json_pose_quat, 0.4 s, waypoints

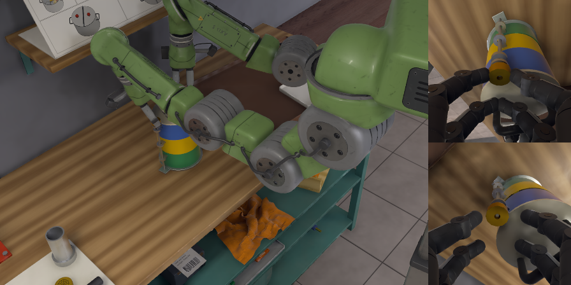R 629 -64 196, 6 4 -100, -61 79 0, 40, tips 19 -25 146, 18 30 147, -18 25 146, -18 -25 147. L 616 54 195, -16 -30 -94, 87 -49 1, 17, tips 18 16 146, 18 -17 145, -18 -5 145, -18 4 145. Base. Camera -103 784 997, 45 -59 -67, -83 -56 -6
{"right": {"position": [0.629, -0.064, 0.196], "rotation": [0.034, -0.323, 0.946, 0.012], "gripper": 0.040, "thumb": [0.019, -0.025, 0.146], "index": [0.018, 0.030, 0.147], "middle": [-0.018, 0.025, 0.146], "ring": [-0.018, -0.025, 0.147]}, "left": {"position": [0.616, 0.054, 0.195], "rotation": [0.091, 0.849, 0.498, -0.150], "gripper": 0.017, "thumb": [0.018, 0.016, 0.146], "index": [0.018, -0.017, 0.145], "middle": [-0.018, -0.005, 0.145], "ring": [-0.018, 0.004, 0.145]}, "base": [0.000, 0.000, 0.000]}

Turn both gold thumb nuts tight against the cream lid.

{"right": {"position": [0.619, -0.059, 0.192], "rotation": [0.028, -0.604, 0.796, 0.023], "gripper": 0.035, "index": [0.018, 0.025, 0.146]}, "left": {"position": [0.615, 0.055, 0.196], "rotation": [0.090, 0.850, 0.497, -0.150], "gripper": 0.003, "thumb": [0.019, -0.014, 0.129], "index": [0.020, 0.027, 0.115], "middle": [-0.018, 0.035, 0.112], "ring": [-0.018, -0.037, 0.112]}}
